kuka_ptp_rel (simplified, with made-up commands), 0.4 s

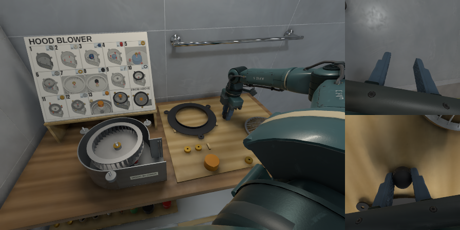R joints 83 84 -103 71 -84 70 -75, 372 -621 830, 0 0 -100, -88 47 0, 29. L joints -11 31 -89 30 -67 16 -150, -144 375 396, -42 -9 -90, -75 59 29, 41. Torso joints 375. Base. Head -40 40. Camera 95 -55 1312, 59 -49 -64, -64 -77 0

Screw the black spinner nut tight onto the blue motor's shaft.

R: PTP_REL {A1 4.06, A2 1.66, A3 5.18, A4 14.94, A5 -5.31, A6 8.15, A7 5.68}
R: GRIP(20.1)
L: PTP_REL {A1 0.08, A2 0.14, A3 -0.32, A4 0.29, A5 -0.18, A6 -0.13, A7 0.47}
